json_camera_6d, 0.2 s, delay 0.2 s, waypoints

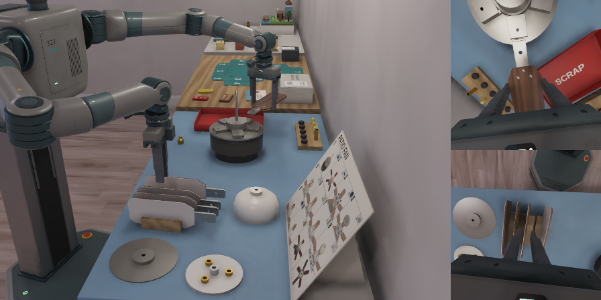R -187 75 1329, 1 90 43, 19 -43 88, 25. L 158 -187 1867, 3 89 45, -84 -23 50, 84. Base. Camera 771, -1 -90 -43
{"right": {"position": [-0.187, 0.075, 1.329], "rotation": [-0.981, -0.077, 0.178, 0.194, -0.426, 0.884], "gripper": 0.025}, "left": {"position": [0.158, -0.187, 1.867], "rotation": [-0.547, 0.394, -0.738, -0.836, -0.227, 0.499], "gripper": 0.084}, "base": [0.000, 0.000, 0.000]}

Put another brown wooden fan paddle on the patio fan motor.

{"right": {"position": [-0.186, 0.102, 1.342], "rotation": [-0.981, -0.078, 0.178, 0.194, -0.426, 0.884], "gripper": 0.025}, "left": {"position": [0.157, -0.166, 1.878], "rotation": [-0.547, 0.389, -0.741, -0.836, -0.225, 0.500], "gripper": 0.074}, "base": [0.000, 0.000, -0.001]}
